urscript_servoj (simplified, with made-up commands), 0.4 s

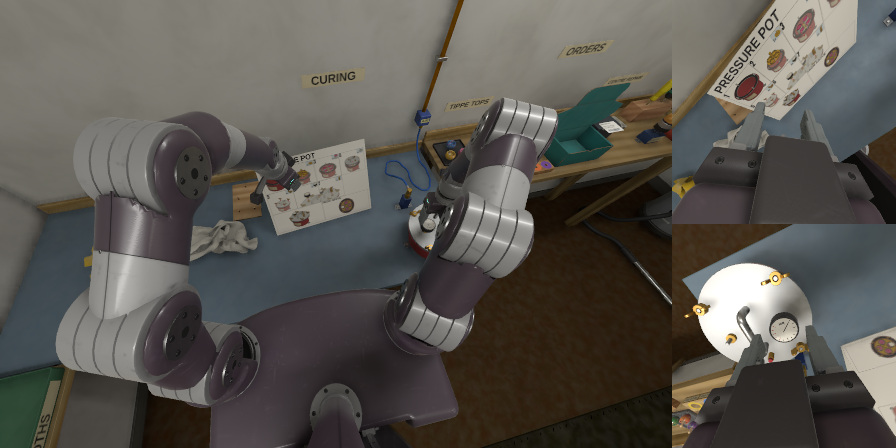R joints 36 28 35 92 0 24 152, 367 -411 178, 0 0 -100, 14 99 0, 60. L joints -20 10 35 94 1 15 -33, 505 28 322, 43 -16 -89, -73 -64 -24, 53. Torso joints 831. Base. Camera 8 -15 890, 49 -10 -87, -20 -98 0
right: servoj([0.6259, 0.4907, 0.6186, 1.6038, -0.0061, 0.4256, 2.6581])
right: rq_move(92)
left: servoj([-0.3435, 0.1708, 0.6056, 1.6348, 0.0208, 0.2554, -0.5757])
left: rq_move(112)
set_torso([0.831])
set_base([0.000, 0.000, 0.0000])

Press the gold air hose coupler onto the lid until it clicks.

right: servoj([0.6262, 0.4688, 0.6093, 1.6159, -0.0024, 0.4443, 2.1525])
set_base([0.000, 0.000, -0.0002])
